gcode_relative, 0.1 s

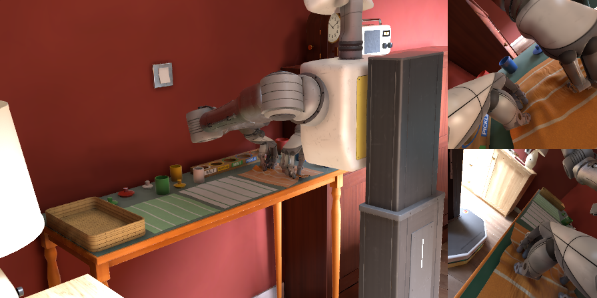R 447 -228 17, 0 1 -100, -1 100 1, 20, tips 16 33 134, 25 71 136, 6 66 135, -12 65 132. L 586 -227 17, 0 -1 -100, -1 100 -1, 18, tips 16 -34 134, 25 -69 136, 6 -66 135, -11 -66 131. Base. Camera -802 1226 596, 73 -64 -24, -67 -74 -4

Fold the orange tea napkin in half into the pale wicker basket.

T1 G91 G1 X0.0 Y0.0 Z0.0 A0.0 B0.0 C0.0 S13.6
T1 M100 (thumb) 0.3 1.4 0.0
T1 M100 (middle) 0.0 -1.7 0.0
T1 M100 (ring) 0.0 -2.1 0.0
T2 G91 G1 X0.4 Y-0.1 Z-0.3 A0.0 B0.0 C0.0 S10.1
T2 M100 (thumb) 0.3 -1.6 0.0
T2 M100 (index) 0.0 -2.3 -0.7
T2 M100 (middle) 0.0 1.6 0.0
T2 M100 (ring) 0.0 1.7 0.0
